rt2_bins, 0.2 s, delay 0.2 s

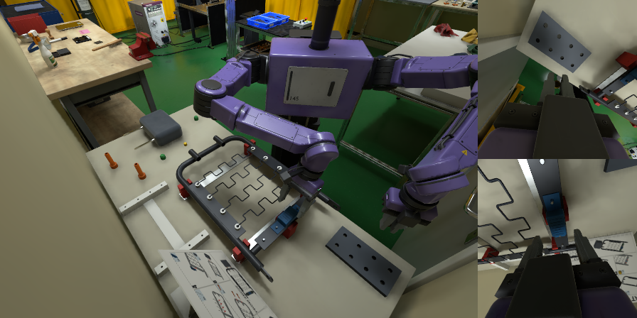R 513 -52 150, 25 -21 -95, 65 76 0, 64. L 560 201 181, 0 0 -100, -26 -97 0, 15. Base. Camera 901 -145 750, -68 -12 -73, -15 99 -2

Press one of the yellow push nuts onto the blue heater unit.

0 128 127 128 128 128 128 81 129 127 128 128 128 128 255 128 128 112
